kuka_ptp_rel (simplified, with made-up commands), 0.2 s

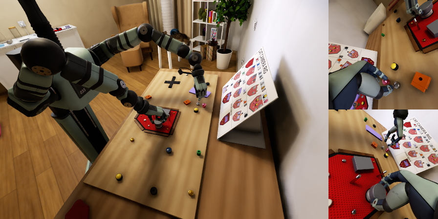R joints 132 3 35 113 17 13 -17, 486 -3 53, -1 1 -100, 87 50 0, 35, tips 13 15 104, 20 62 105, 5 62 105, -8 37 47. L joints 112 24 25 59 -5 -43 -70, 646 204 63, -1 0 -100, -53 85 0, 7, tips 13 -25 104, 13 -53 105, 5 -37 62, -8 -34 55. Torso joints 654. Base. Camera 743 -467 590, -32 68 -66, 94 33 -11

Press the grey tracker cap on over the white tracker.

R: GRIP(20.3)
L: PTP_REL {A1 -0.04, A2 -0.03, A3 0.01, A4 -0.07, A5 0.00, A6 -0.03, A7 0.01}
L: GRIP(0.0)
L: SET_thumb({thumb_x 0.5, thumb_y -7.5, thumb_z -3.5})
L: SET_index({index_x 1.4, index_y 6.8, index_z -3.9})
L: SET_middle({middle_x 0.0, middle_y 0.3, middle_z -1.3})
L: SET_ring({ring_x 0.0, ring_y 0.5, ring_z -2.4})
